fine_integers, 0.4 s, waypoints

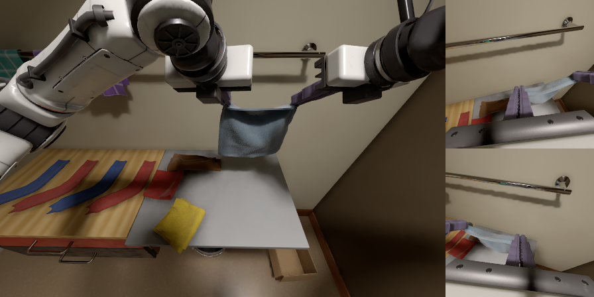R 512 -189 1147, 75 19 -64, 17 -98 -10, 4. L 511 -6 1147, 75 -19 -64, -17 -98 9, 3. Base. Head 0 42. Camera 154 0 1304, 74 0 -67, 0 -100 0
51161,-18921,114689,-27002,-1777,-12495,351,51115,-584,114718,27099,-1779,12527,264,0,0,0,16,7329

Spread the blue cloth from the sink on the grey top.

51177,-18824,114685,-26967,-1857,-12446,352,51192,-518,114653,27036,-1769,12510,0,20,7,-3,-93,7296
